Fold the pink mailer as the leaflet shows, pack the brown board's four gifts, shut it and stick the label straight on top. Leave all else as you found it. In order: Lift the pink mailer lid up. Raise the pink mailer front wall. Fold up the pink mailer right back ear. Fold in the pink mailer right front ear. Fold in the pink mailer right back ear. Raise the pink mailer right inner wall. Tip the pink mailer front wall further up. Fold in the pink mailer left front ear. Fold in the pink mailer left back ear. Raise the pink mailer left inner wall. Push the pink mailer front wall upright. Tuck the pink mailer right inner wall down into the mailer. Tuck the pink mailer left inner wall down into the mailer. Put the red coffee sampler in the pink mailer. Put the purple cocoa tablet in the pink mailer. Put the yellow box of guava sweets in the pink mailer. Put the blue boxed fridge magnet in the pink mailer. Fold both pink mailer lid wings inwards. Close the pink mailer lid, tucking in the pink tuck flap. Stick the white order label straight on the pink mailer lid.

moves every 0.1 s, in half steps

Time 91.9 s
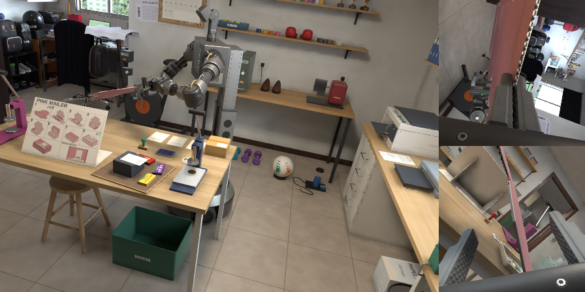C525 R352699855478476405462413531080e417670941 L384663775425530559477405519003e479639684

R431490543512504498500 L428524582503488504500
R435490541510506499500 L431524578503488504500e416560567
R442488534510508497500 L435522573503488504500
R451488527512508496500 L442518566504490501500
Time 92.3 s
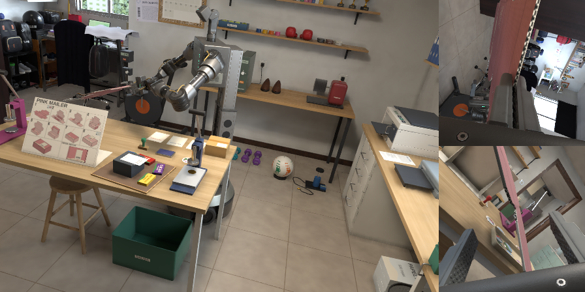C525 R339697863473484405462411526080e413666941 L369668791420528553477404516003e461652697

R462484519512508498500 L449516557504492501500
R475484509510508499470 L460512546502492502500
R486490498506506499500 L475508527
R492494489
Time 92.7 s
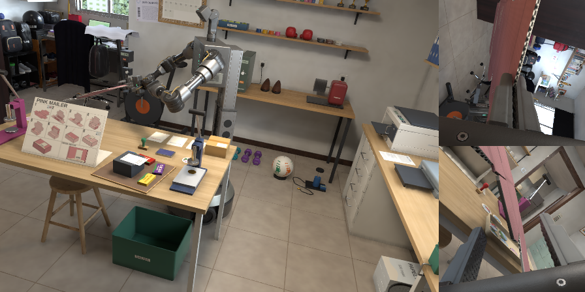C525 R334695864469489406462410522053e410660944 L362670799417528549476404514003e452658708

R498498488
hold
hold
R500500500500500500460
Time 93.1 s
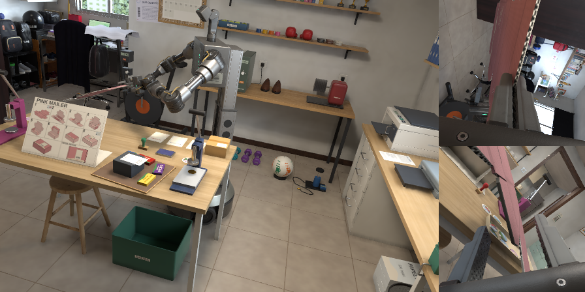C525 R334694863469490406463410522050e410660943 L362670799418528549476404514003e452658708

R500500500500500500460
R502500500500500500460
R502500500500500500465
hold
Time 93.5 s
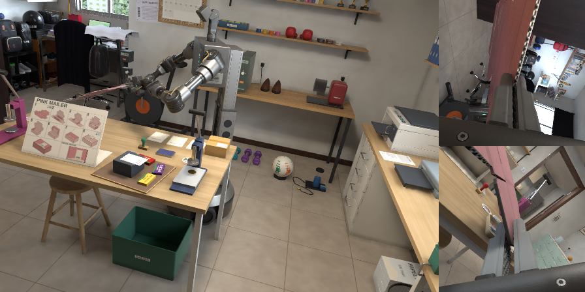C525 R334694863469490406463410522003e410660944 L362670799418528549476404514003e452658708

hold
hold
hold
R498492500518500526500 L500498500495500493500
R496484503533500552500 L500498502490500483500
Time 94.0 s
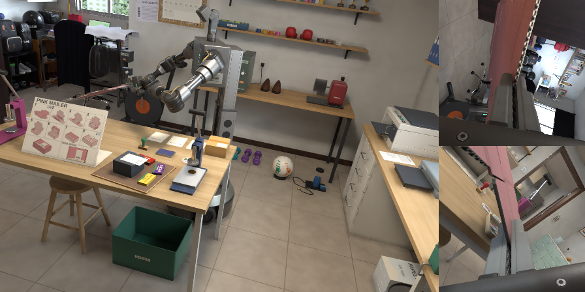C525 R334694863469492405468407519002e409659944 L362670799418530549474405515003e451657708

R498478500539500566500e471432522 L500498502487500478500
R506480497541500565500 L501500504487500476500
R511478492544498571500 L500498502486500474500
R519476487549498578500 L500498502484500470500
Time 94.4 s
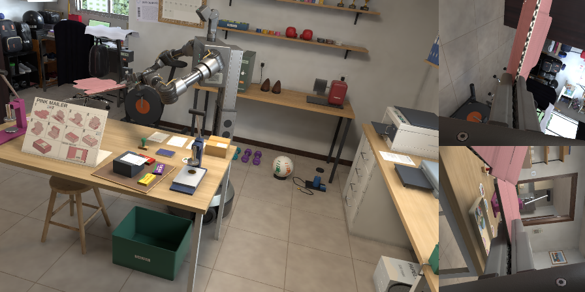C525 R334690863469505405514401491002e404645950 L362670799424547545459412525003e442645709

R526476482551498582500 L500500502482500468500
R532476480551498582500 L501500504482500468500
R535478475549496582500 L500502502482500472500
R539482473549496582500 L500500502485500476500
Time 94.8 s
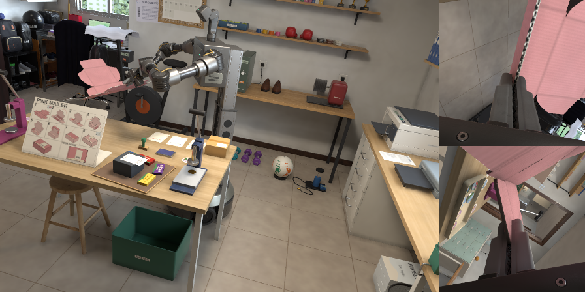C525 R340686860462520410564435459002e403630956 L362670799436567538443426534003e430631715

R543488472549496582500 L500502500490500483500
R543490472549496582500e496484501 L500502500493500491500
R543496472549494582500e493498493 L500504500495500495500
R541502470549496580500e492514487 L500502500496500497500
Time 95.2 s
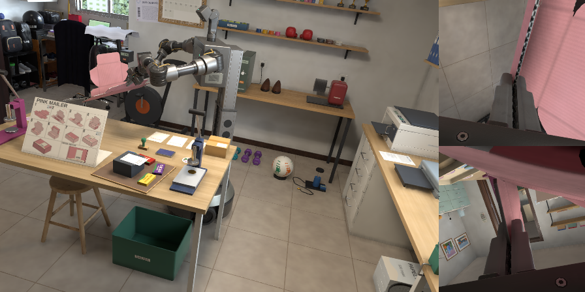C525 R349684855449525418585499447002e402627957 L363670799442573536437432537003e427626718

R537510475546496573500e493530481
R532512480539496564500e493534479 L500504502496500499500
R520510485528498541500
R513508488515498520500 L497496506
